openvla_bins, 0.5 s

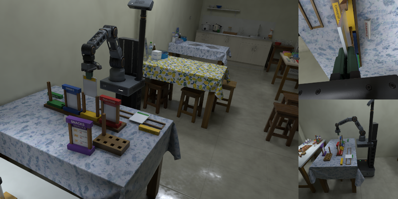R -408 -152 1442, -9 90 43, -42 35 -84, 3. Base. Camera 839, 8 -90 -42

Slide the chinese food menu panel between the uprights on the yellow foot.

123 179 152 128 128 128 0 128 128 128
